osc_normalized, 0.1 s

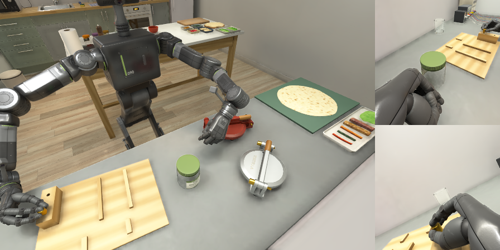R 488 -566 1031, 61 76 -23, 78 -53 34, 9, tips 15 33 125, 23 52 125, 6 62 126, -10 41 57, -21 40 52. L 583 18 1055, -44 -37 -82, -65 76 0, 0, tips 21 -44 80, 17 -48 124, 6 -44 74, -10 -40 66, -22 -38 60. Base. Camera 950 -323 1593, -59 44 -68, 60 80 -1

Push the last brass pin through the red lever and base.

[0.000, 0.000, 0.000, 0.000, 0.000, 0.000, 1.00, 0.000, 0.000, 0.000, 0.000, 0.000, 0.000, 0.000, 0.000, 0.000, 0.000, 0.000, 0.000, 0.000, 0.000, 0.000, 0.000, 0.000, 0.000, 0.000, 0.000, 0.000, 1.00, 0.000, 0.000, 0.000, 0.000, 0.000, 0.000, 0.000, 0.000, 0.000, 0.000, 0.000, 0.000, 0.000, 0.000, 0.000, 0.000, 0.000, 0.000]
